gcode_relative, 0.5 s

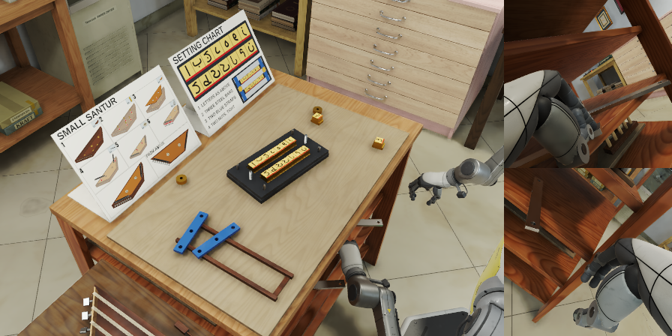R 393 -429 506, 9 1 -100, 99 8 9, 41, tips 14 23 134, 26 79 135, 7 80 135, -11 43 71. L 524 -89 476, 39 -58 -72, -57 46 -68, 0, tips 22 -48 87, 18 -54 135, 7 -47 81, -11 -43 72. Base. Camera 222 919 1843, 41 -59 -70, -82 -57 0

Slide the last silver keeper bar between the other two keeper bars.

T2 G91 G1 X-24.7 Y-18.3 Z0.5 A0.7 B-0.5 C-2.4 S0.0
T2 M100 (index) 0.3 -1.4 0.5
